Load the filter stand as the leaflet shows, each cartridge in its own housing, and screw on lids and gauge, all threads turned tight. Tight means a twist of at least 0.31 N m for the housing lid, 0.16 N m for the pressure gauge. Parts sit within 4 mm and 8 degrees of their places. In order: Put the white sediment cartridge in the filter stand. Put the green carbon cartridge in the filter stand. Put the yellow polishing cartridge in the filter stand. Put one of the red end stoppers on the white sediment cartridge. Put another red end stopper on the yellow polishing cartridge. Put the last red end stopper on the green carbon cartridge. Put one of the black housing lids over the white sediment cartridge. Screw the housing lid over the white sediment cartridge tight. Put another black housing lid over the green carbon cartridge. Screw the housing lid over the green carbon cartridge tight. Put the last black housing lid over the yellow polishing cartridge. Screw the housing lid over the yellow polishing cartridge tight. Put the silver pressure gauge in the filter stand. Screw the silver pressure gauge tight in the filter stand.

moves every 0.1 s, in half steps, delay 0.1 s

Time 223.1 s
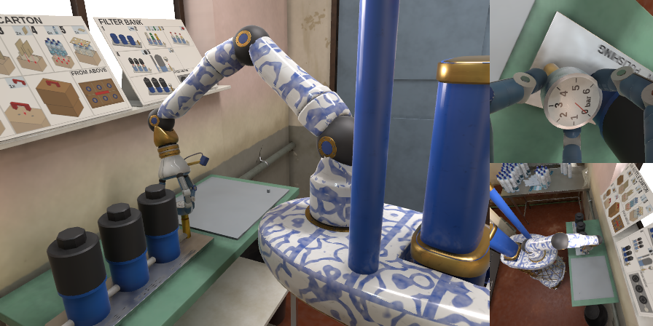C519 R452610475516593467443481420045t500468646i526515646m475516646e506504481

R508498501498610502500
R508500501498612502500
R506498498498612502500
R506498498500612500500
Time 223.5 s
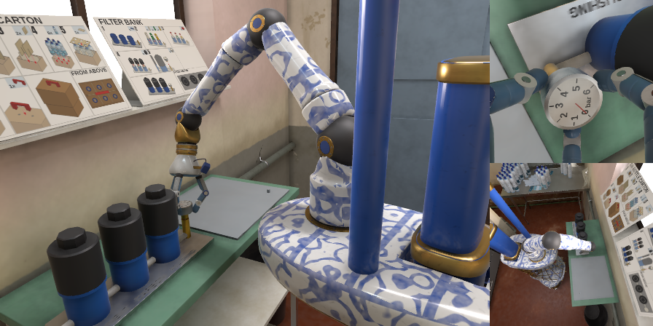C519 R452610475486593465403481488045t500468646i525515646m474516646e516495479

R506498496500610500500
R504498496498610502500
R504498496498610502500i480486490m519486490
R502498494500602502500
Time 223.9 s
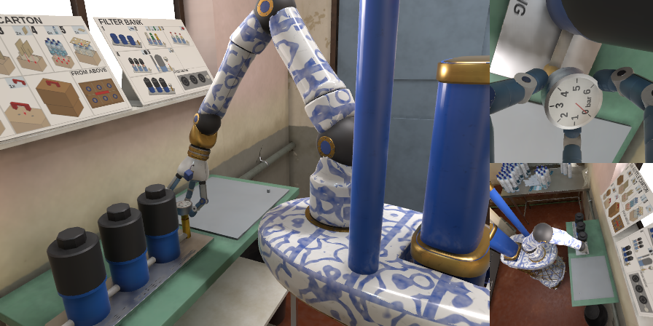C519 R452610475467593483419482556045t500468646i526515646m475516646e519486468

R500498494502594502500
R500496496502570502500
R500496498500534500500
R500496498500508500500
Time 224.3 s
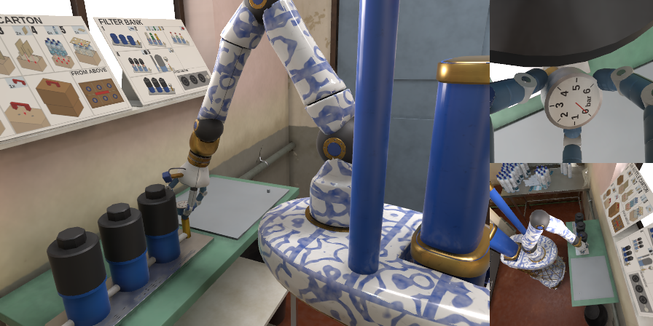C519 R453611475464593511481482597045t500468646i526515646m475516646e513482452

hold
hold
Rt500509497i489493496m510492496
R500498498500502502500t500499500i500499500m501500500
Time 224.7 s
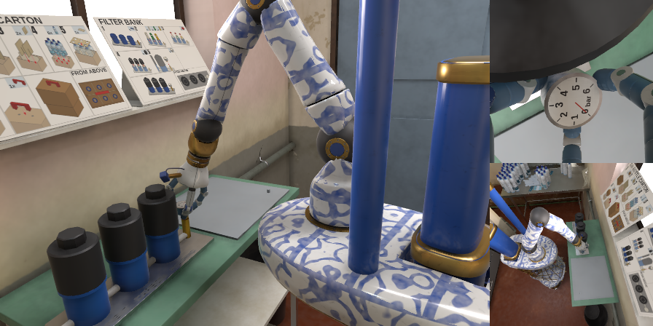C519 R453611475465593512485482597045t500468646i526515646m475516646e512482450

Ri501500500m499500500
R500498498502492500500t500499500i501500500m499500500
R500496500502456498500t500498500i501501500m499500500
R502494504500420500500t500497500i502501500m499501500
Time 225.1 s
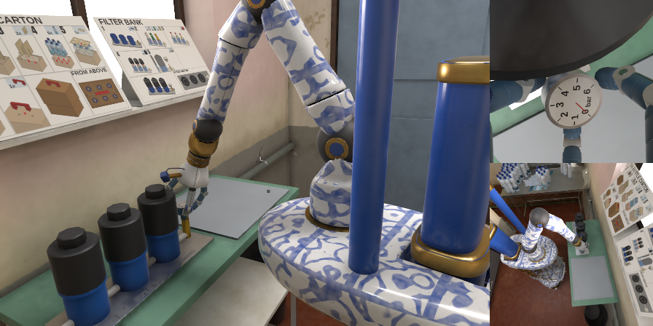C519 R453610475464593510479481596050t500466646i528516647m472517646e512482451

R501490510500400500500t500496500i506503499m496503499e542514584
R501486510500392500500m495503500e527520566
R499488508498388500500i503502500m496501500
R499492510498390500500
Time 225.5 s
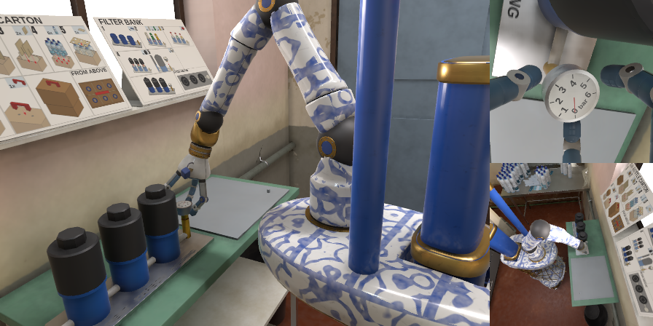C519 R453608475467593484420481556060t500462646i533519646m468519646e520484466

R499498508498390498500
R496500504500390498500
R494502500500390498500
R492504495500390498500
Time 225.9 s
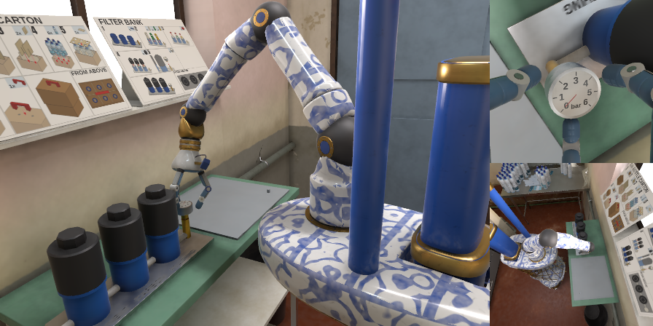C519 R453607476489593464404481479061t500462646i534519647m467519646e517493477

R491508493500392498500
R491508491500392498500
R493510491500390498500
R495510492500392498500
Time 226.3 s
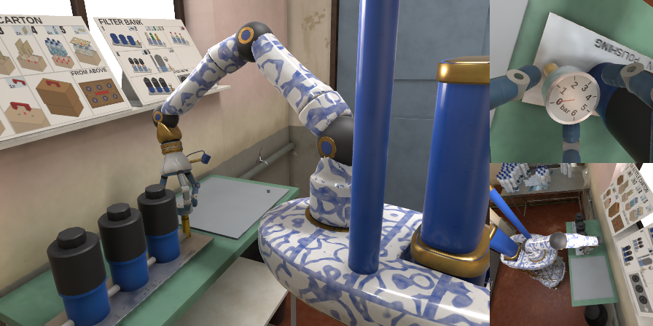C519 R452608475516593466441481421061t500462646i534519647m467519646e507503481

R496508494500422500500
R498504496502466500500
hold
hold
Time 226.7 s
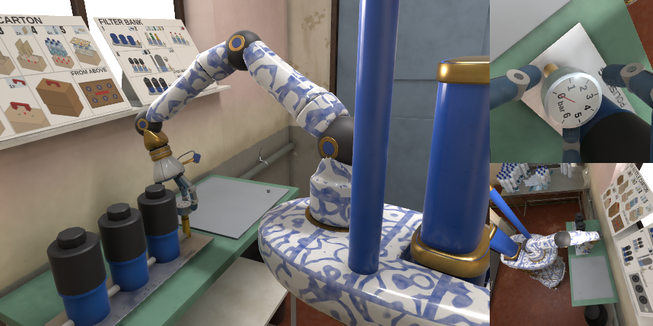C519 R452610475531593479492481402061t500462646i534519647m467519646e500507479

hold
hold
R500500500500502500500t500503500i497498500m503499500
Rt500504500i496497500m504498500
Rt500504500i496497500
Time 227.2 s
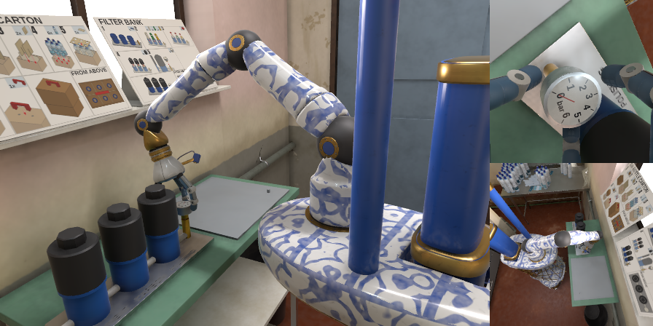C519 R452610475531593479491481402059t500462646i533519647m467519646e500507479

Rt500504500i496498500m503498500
Rt500499500i496498500m503498500
Ri496498500m503498500
Ri499500500m503498501
R500498500500506500500i499500499m500500501
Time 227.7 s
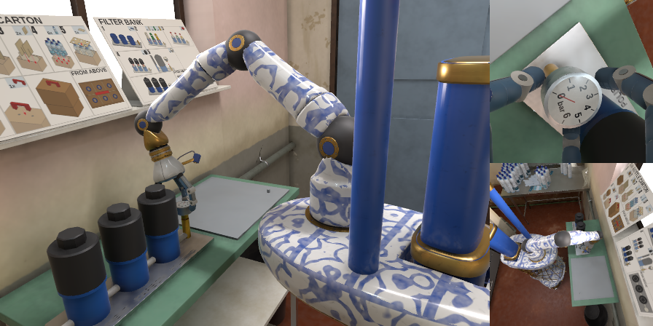C519 R452610475531593479491481402050t500465646i528516647m472516646e500507479

R502500502500544500500t500507499i491495497m508496498
R504500504500588502500t500514496i482490493m516491493
R506500504500608502500t500518494i477488490m521488490
R506500504498612502500m520487490
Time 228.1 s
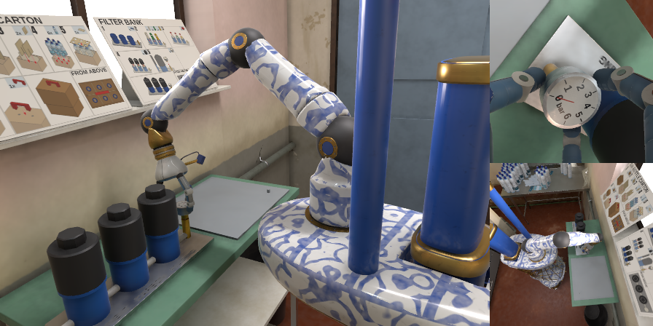C519 R452610475523593471460482410046t500467646i526515646m474516646e503505480

R506500502498612500500
R506500502498612500500
R506498500498612502500t500515495
R508498501500612502500
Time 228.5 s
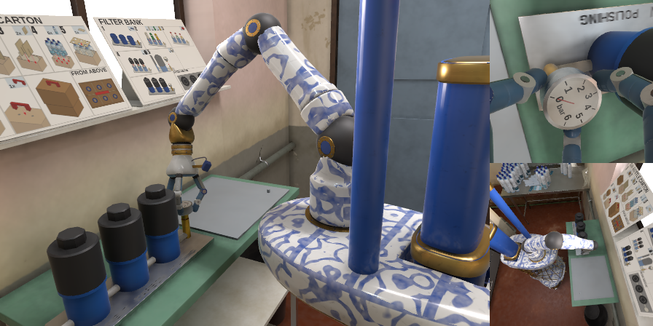C519 R452610475494593463407482468045t500468646i525515646m475516646e513497479

R506498498500612502500
R506498496498610502500
R506498496498610502500
R504498496498610500500
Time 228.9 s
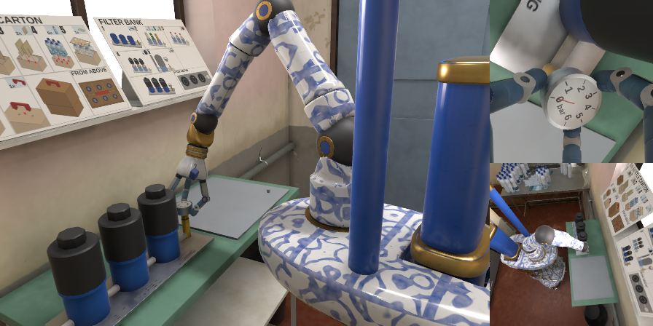C519 R452610475469593480414481547045t500468646i525515646m474516646e519488471

R502498494500604500500
R502498494500594502500
R500498496500570502500
R500496496502534500500
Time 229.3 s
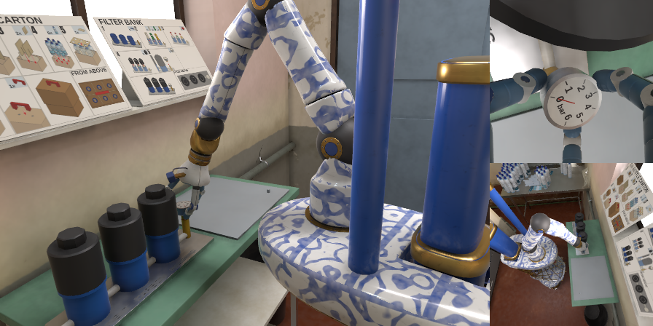C519 R453611475463593506470482594045t500468646i525515646m475516646e515483456

R500496498502510500500m519486491
hold
hold
R502498498500500502500t500508498i489494496m510493496
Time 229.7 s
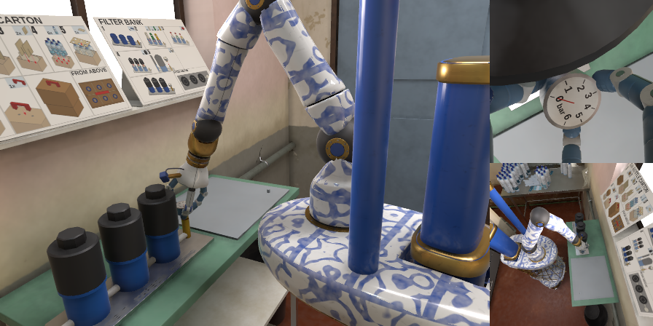C519 R453611475465593512485482597045t500467646i525515646m474515646e512482450

R502498498500502502500t500499500i500500501m501500500
Ri501500500m499500500
R500498498500492500500t500499500i501501500m499501500
R500496500500460498500t500498500i501501499m499500500
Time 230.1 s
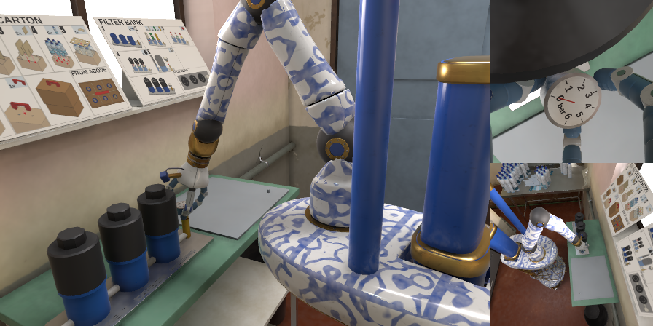C519 R453611475465593512486482597048t500466646i527516647m473517647e512482450

R502494504500428498500t500497500i502501499m498500500
R501492508500408500500i503501499m497501499
R501488508500398502500t500499500m498502499e532518573
R501488510498392500500e515526563
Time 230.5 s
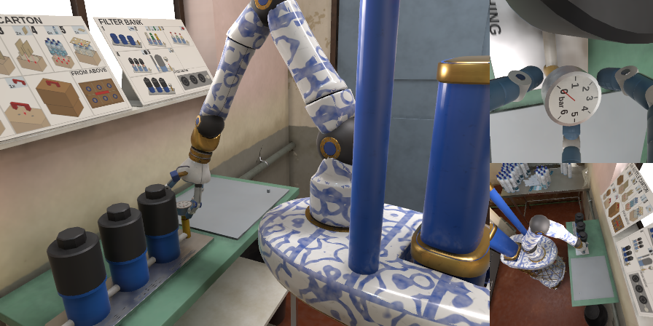C519 R453609475464593496444482581054t500463646i529518646m470517646e518483462

R499492510498388500500i503501500m498501500
R497496508498388500500t500499501m498501501
R496498504500388498500
R494502500500390498500
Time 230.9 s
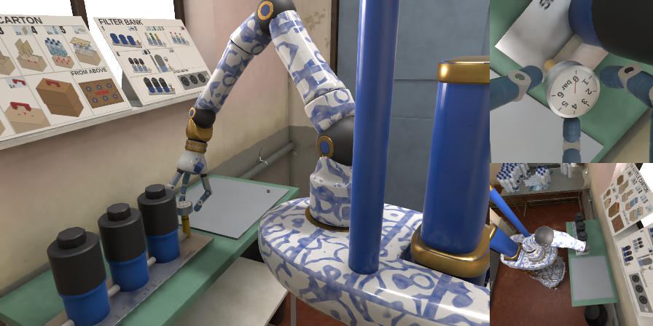C519 R453607476477593470403481514058t500463646i532518646m468519646e519490474

R492504497500390498500m499500500
R492506495500390498500
R493508491500390498500
R493510491500390498500
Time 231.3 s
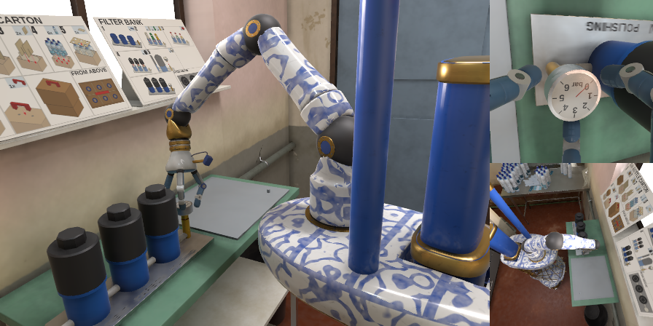C519 R453608476507593463424481438060t500462647i533519646m467519647e510500481

R493510491500390500500
R494508494502416500500
R498504496502458500500
hold
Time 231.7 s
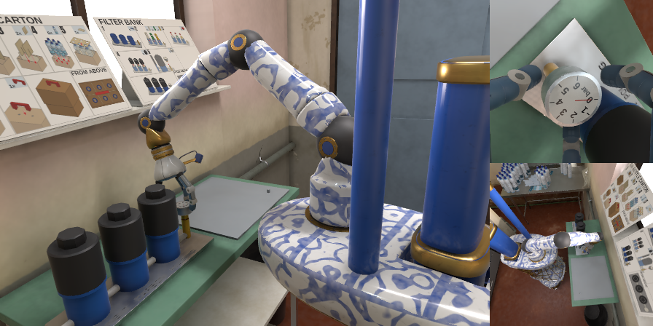C519 R452610475530593477487481403060t500462647i533519646m467519647e501507480

R500500498
hold
hold
R500500500500502498500t500503500i498499501m502499500
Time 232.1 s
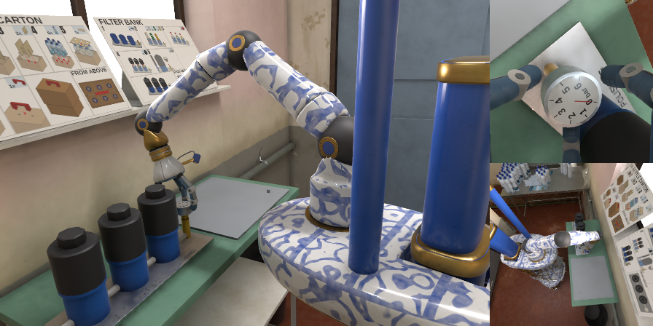C519 R452610475531593479492481402060t500462647i533519646m467519647e500507479

Rt500506500i496498501m504498500
hold
Rt500501500i495497500m504498500
Ri495497500m504497500
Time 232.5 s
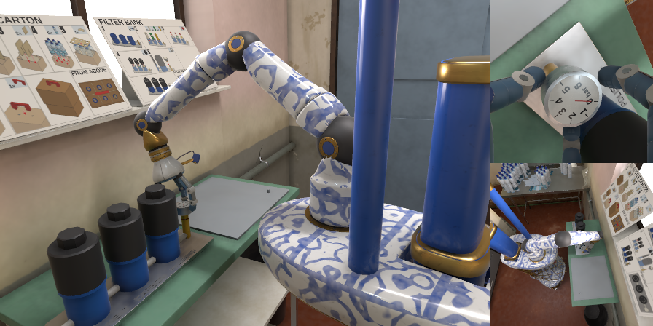C519 R452610475532592479491481402054t500466647i530517647m469518647e500508479

Ri495497500m504497500
Ri500500499m504498500
R500500500500506502500t500503499i497499499m501500500
R502500502500544502500t500509498i488494496m509495497
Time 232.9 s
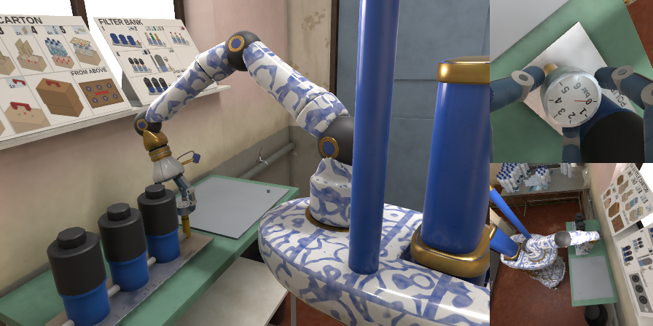C519 R452610475532593479490481402049t500465647i528516647m473515647e500508479

R506500504500586500500t500516495i480489492m517490493
R506500504500608500500t500520493i476486489m521487490
R506500502500612502500
R508500503498612502500m521487490
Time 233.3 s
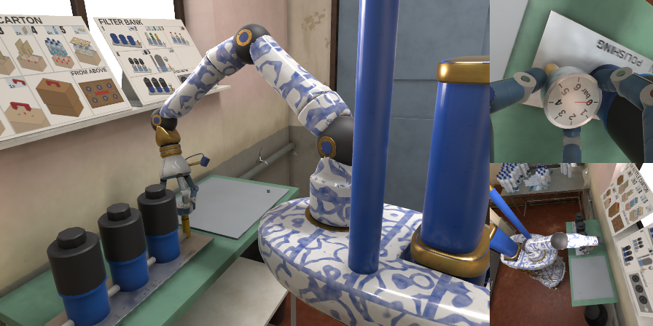C519 R452610475513593465435482426045t500467646i525515647m475515646e506504481

R508500501498612502500i478486489
R508500501498612500500
R506500498498612500500
R506500496498612502500
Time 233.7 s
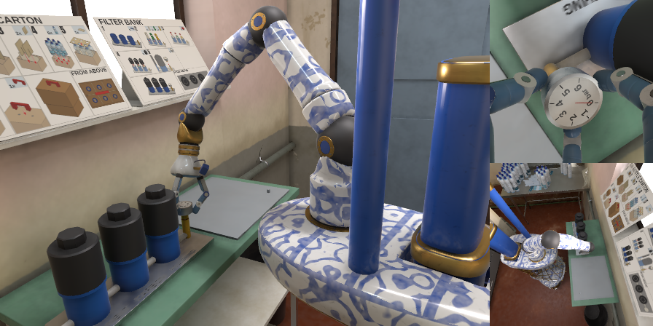C519 R452610475483593467402481498045t500468646i525515647m475516646e515495478

R506498496500612502500
R504498496500612500500
R502498494498608500500
R502498494500602502500t500517494m520485490
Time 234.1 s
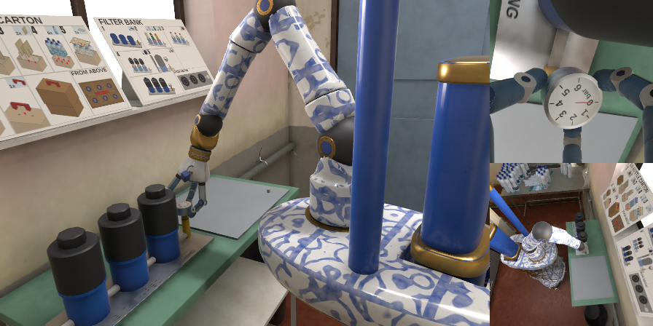C519 R452611475464593490432482571045t500468646i525515647m475516646e519486468

R500498494500594502500
R500498496500570502500
R500498498500534502500
R500498498
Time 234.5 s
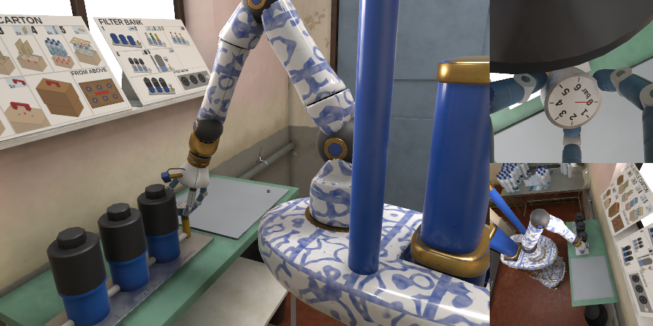C519 R453611475464593510481482596045t500468646i525515647m475515646e513482453

R500498498502500500500
hold
hold
hold
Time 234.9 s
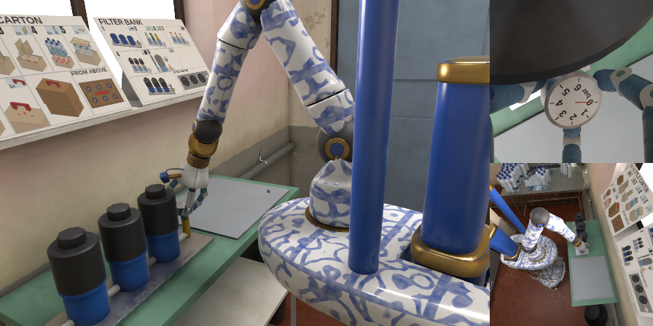C519 R453611475465593512485481597045t500468646i525515647m475515646e512482450

R500498498500502502500t500509498i488492496m511492496
Rt500501500i499500500m501500500
R500498500500500500500t500499500i501500500m499500500
R500498500500492500500t500499500i501500500m499500500
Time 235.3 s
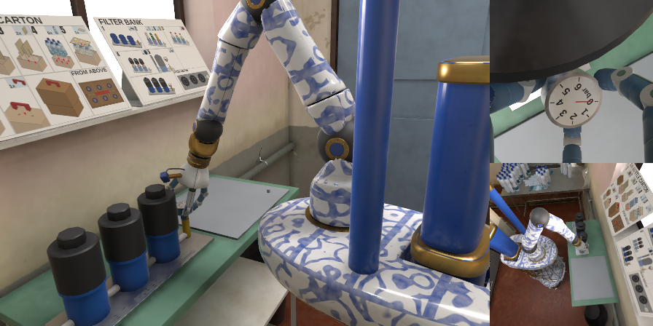C519 R453611475465593512485482597048t500467647i527516647m474517647e512482451

R500496502500458500500t500498499i501500499m498500499
R502494504500422500500t500497499i502501499m498501499
R501490508500402500500t500496500i506503499m495503500e540514579
R499486510500392500500i507503499e528520570
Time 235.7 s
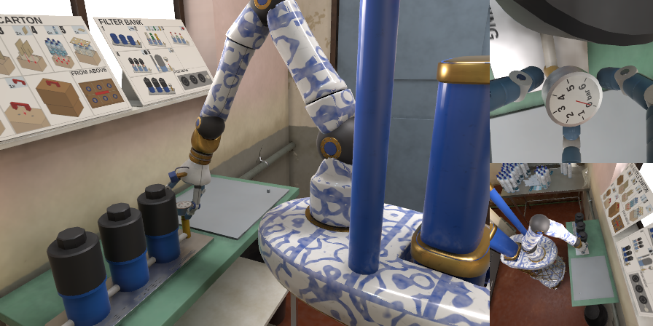C519 R453610475463593498450481584053t500464646i529518647m471517646e517483459

R499490510498388500500i504502500e515528565
R501494512498388500500i501500500e499536560
R499496508498390498500e486542553
R496498504500390498500e472544544
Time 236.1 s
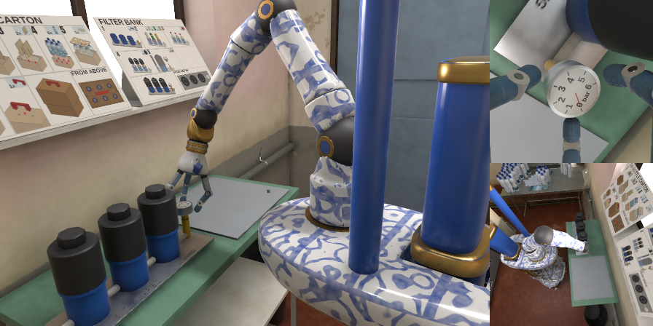C519 R453608476476593471404481520061t500462646i534520646m467519647e520488472

R494502500500390498500
R492506495500390498500
R493508493500390498500
R491508489500390498500
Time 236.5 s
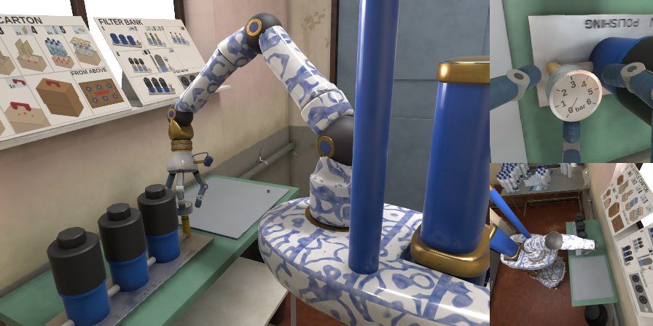C519 R453608476505593463420481443061t500462646i534519646m467520647e512498480

R491510491500390498500
R493510491500392500500
R496508494502422500500
R498504496502466500500
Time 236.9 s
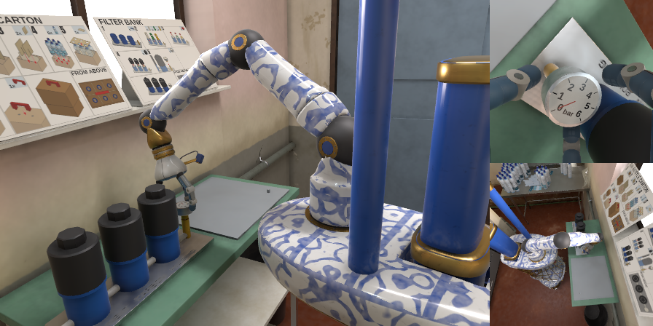C519 R452610475530593476484480403061t500462646i534519646m467520647e502507481

hold
hold
hold
Rt500501500i499500500m501499500
R500498500500502498500t500504500i496498500m504497500
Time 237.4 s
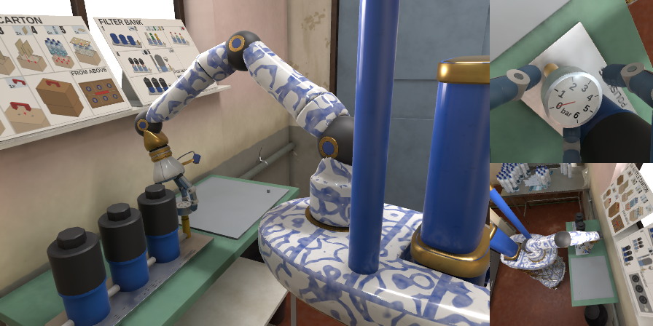C519 R452610475531593479492481402061t500462646i534519646m467520647e500508480

Rt500504500
R500500498500500500500t500504500i496497500m504498500
Rt500504500i496498500m504498500
Rt500499500i496498500m504498500
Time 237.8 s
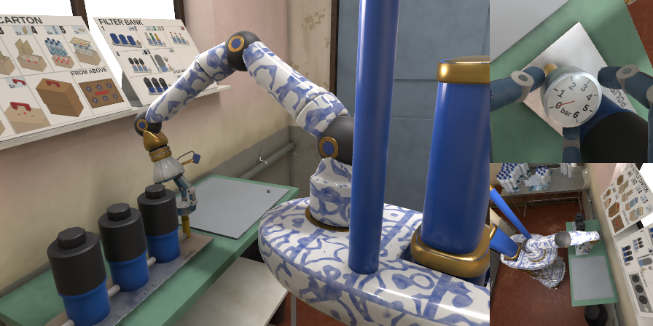C519 R452610475532593479491481402053t500465646i530517646m470517646e500508480

Rt500499500i496498500m504498500
R502500500500508500500t500501500i499499500m501499500
R504500502500546502500t500509498i492495497m508495497
R504500504500586502500t500516495i484491493m516490493
R506500504500606500500t500520493i479488490m521487490
